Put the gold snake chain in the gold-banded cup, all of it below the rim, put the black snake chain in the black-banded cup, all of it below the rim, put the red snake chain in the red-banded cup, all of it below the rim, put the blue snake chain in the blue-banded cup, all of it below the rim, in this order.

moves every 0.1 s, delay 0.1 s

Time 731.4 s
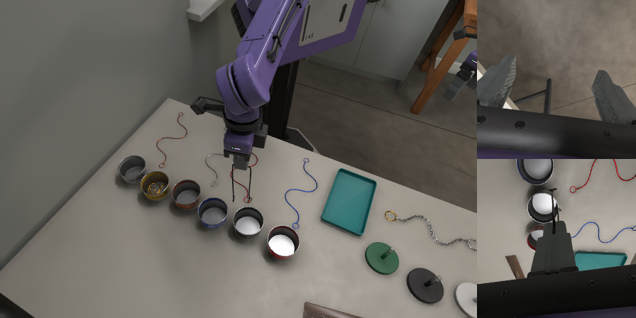C553 R507632336500600501523499597001e535560412 L665643412500600500588500548094e641551483

R513501474
R509500482
hold
hold
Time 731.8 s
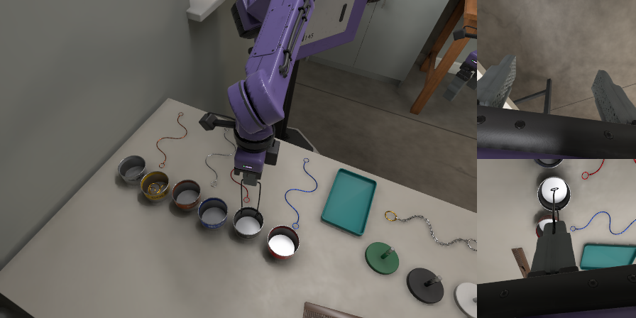C553 R511633329500600501523500597001e534564408 L665643412500600500588500548094e641551483

hold
hold
hold
hold
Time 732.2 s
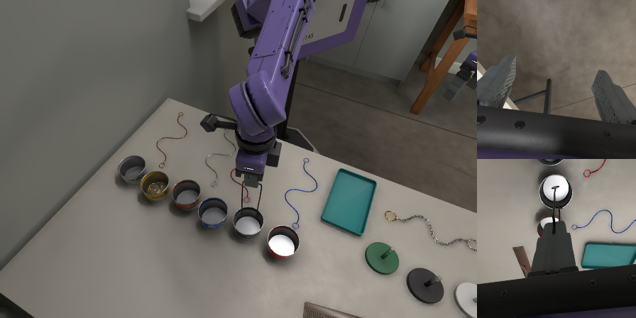C553 R511632328500600500523500597001e534564408 L665643412500600500588500548094e641551483

hold
hold
hold
R500505500
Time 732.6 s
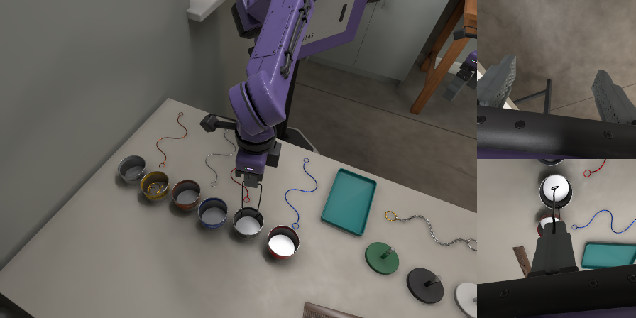C553 R511633328500600500523500597001e534564408 L665643412500600500588500548094e641551483

R500513499
R500527499
R499541499
R499553499e508518488
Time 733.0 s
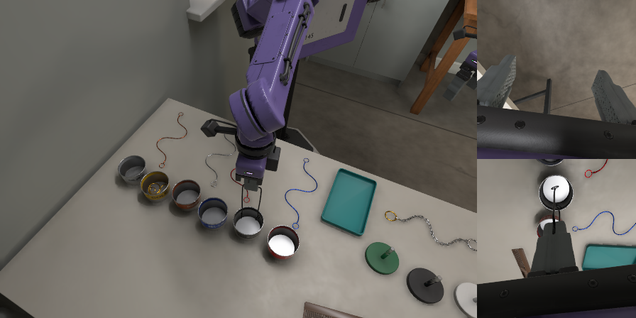C553 R511639328500600500523500597001e534566406 L665643412500600500588500548094e641551483

R499560500e509522486
R500564500e508525484
R500565500e506527484
R500565500e504528483
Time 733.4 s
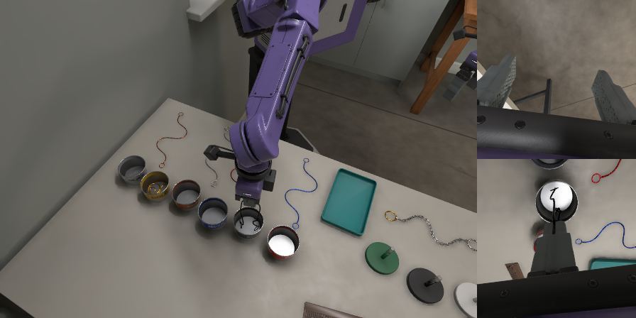C553 R511658328500600501523499597001e536573402 L665643412500600500588500548094e641551483

R500564500e503530483
R500558500
R500551500
R500538500
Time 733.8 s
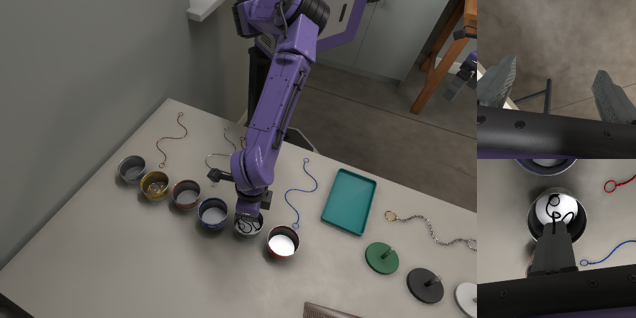C553 R511677328500600501523499597001e537582397 L665643412500600500588500548094e641551483

R500526500
R500514500
hold
hold
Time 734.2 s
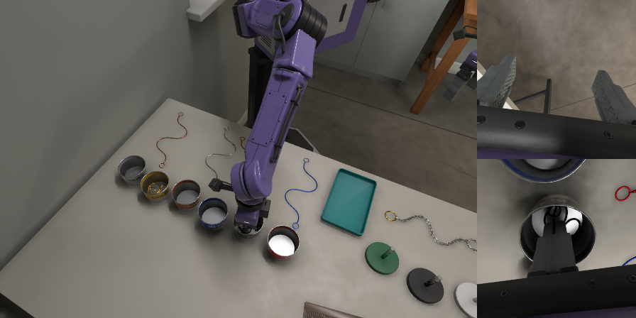C553 R511683328500600500523500597001e536585395 L665643412500600500588500548094e641551483

hold
hold
R500500500500500500517
hold
hold
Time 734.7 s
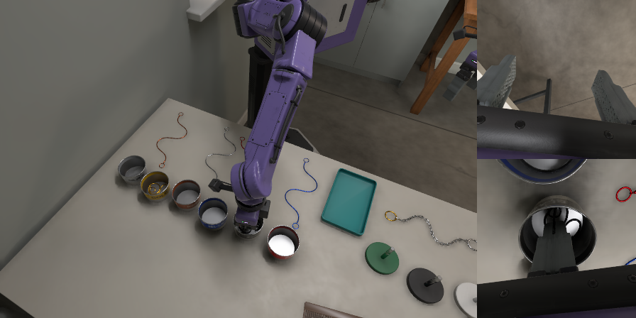C553 R511684328500600500523500597018e536585395 L665643412500600500588500548094e641551483

hold
hold
hold
hold
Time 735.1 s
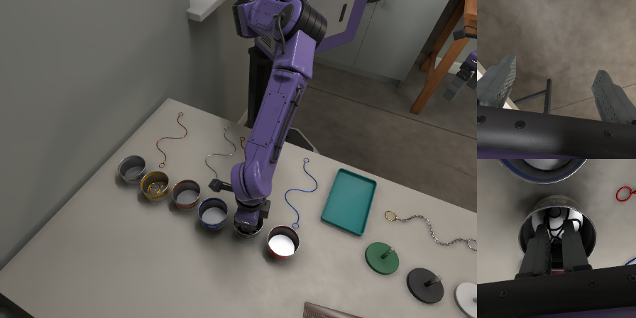C553 R511684328500600500523500597018e536585395 L665643412500600500588500548094e641551483

hold
R500490501
R500479501
R500465505
R500459511e507474516
